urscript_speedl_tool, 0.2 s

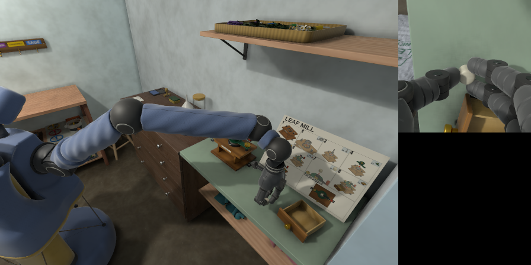R 258 647 478, 5 100 4, 79 -7 61, 6, tips 0 -16 175, 15 12 178, -15 13 178. Base. Camera 699, -1 56 83, 100 2 0

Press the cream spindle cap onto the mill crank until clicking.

speedl(in_tool([0.173, 0.060, -0.145, 0.00, 0.00, 0.00]), a=5)
rq_move(255)
set_thumb([0.000, 0.000, 0.000])
set_index([0.000, 0.000, 0.000])
set_middle([0.000, 0.000, 0.000])
set_base([0.000, 0.000, 0.00])
